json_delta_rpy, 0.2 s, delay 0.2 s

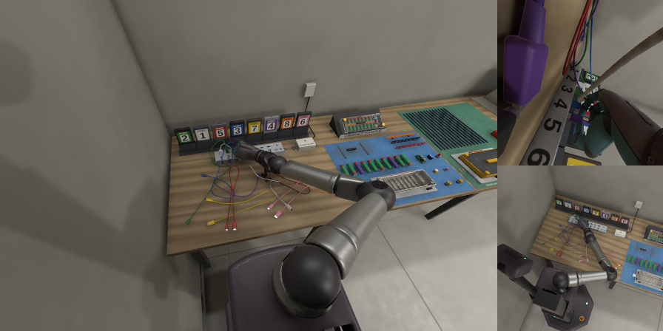R 673 47 63, 96 6 -28, -2 99 13, 3, tips 16 33 107, 20 58 109, 7 46 62, -10 43 55, -22 42 50. Base. Camera 16 138 763, 60 -12 -79, -19 -98 0

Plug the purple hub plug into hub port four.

{"arm": {"grip": 0.00, "thumb": {"thumb_x": -0.3, "thumb_y": 2.4, "thumb_z": -1.6}, "index": {"index_x": 0.9, "index_y": -2.0, "index_z": -0.7}, "ring": {"ring_x": 0.1, "ring_y": -0.2, "ring_z": 1.1}, "little": {"little_x": 0.6, "little_y": 0.0, "little_z": 1.1}}}
